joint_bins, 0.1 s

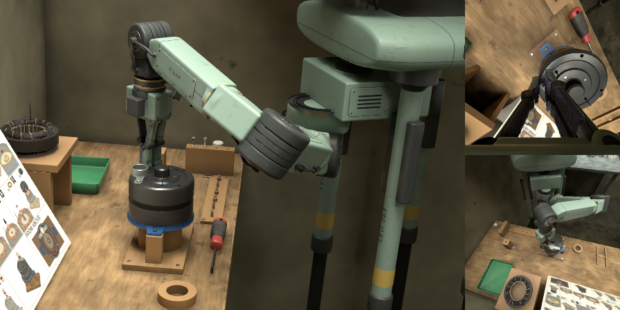R joints -56 108 61 120 60 104 79, 574 -60 182, 0 0 -100, -47 88 0, 8. Torso joints 599. Base. Camera 954 1372 768, -34 -87 -36, -94 34 6

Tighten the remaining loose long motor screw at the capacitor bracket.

128 128 128 128 128 128 128 30 128 128 128 128
